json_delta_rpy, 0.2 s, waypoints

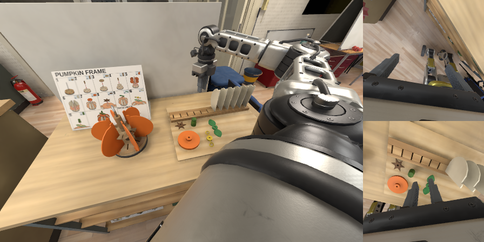R 373 -516 207, 0 0 -100, -5 -100 0, 24. L 280 250 302, 0 0 -100, 0 -100 0, 110. Base. Head -48 45. Camera 95 -60 508, 47 -52 -71, -74 -67 0

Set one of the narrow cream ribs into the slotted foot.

{"right": {"position": {"x": -11.1, "y": -50.3, "z": -2.0}, "rotation": {"roll": -0.3, "pitch": -0.4, "yaw": -21.0}}, "left": {"position": {"x": -0.2, "y": -0.1, "z": 0.1}}}
